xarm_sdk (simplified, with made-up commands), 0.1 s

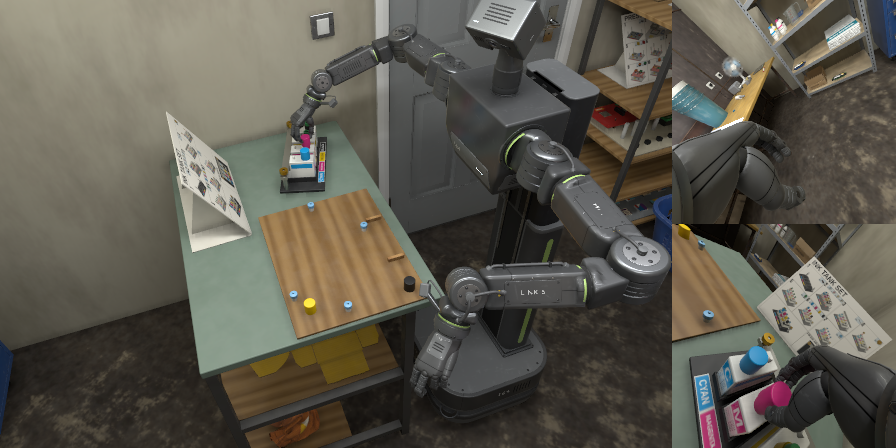R 444 -528 142, 0 0 -100, 97 26 0, 24, tips 13 18 105, 20 55 105, 5 55 105, -8 36 47, -18 35 43. L 471 487 231, 0 0 -100, -82 -57 0, 39, tips 13 -13 105, 20 -65 106, 6 -65 105, -9 -34 56, -18 -33 50. Base. Camera 733 930 1127, -18 -70 -69, -95 31 -7
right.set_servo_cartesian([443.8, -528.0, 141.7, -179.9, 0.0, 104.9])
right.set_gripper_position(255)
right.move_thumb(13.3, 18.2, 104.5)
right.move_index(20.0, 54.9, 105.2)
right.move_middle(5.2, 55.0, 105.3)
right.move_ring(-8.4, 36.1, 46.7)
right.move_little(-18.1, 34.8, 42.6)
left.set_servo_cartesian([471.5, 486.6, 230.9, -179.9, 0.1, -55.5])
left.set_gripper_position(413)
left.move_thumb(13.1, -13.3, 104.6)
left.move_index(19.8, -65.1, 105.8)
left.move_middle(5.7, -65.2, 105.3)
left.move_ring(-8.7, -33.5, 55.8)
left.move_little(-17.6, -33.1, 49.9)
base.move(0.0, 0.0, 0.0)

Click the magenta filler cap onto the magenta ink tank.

right.set_servo_cartesian([443.4, -527.8, 138.0, -179.9, 0.0, 104.9])
right.set_gripper_position(99)
right.move_thumb(14.9, 39.0, 98.6)
right.move_index(18.4, 44.7, 102.1)
right.move_middle(4.9, 44.9, 101.3)
right.move_ring(-8.8, 35.5, 47.0)
right.move_little(-17.6, 34.0, 43.3)
left.set_gripper_position(416)
left.move_thumb(13.2, -13.4, 104.6)
left.move_index(19.8, -64.9, 105.8)
left.move_middle(5.8, -65.9, 105.4)
left.move_ring(-8.7, -33.4, 55.7)
left.move_little(-18.0, -33.2, 49.2)
base.move(-0.1, 0.0, 0.0)
